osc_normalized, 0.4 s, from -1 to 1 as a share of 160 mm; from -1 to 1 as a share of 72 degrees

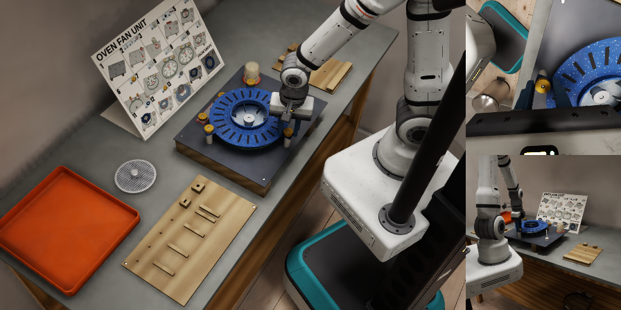R 285 227 129, 0 0 -100, 67 74 0, 31. Base. Camera -401 826 1170, 52 -32 -79, -52 -85 0

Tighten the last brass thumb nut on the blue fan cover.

[0.000, 0.000, 0.000, -0.001, 0.001, 0.617, 0.43, 0.000, 0.000, 0.000]
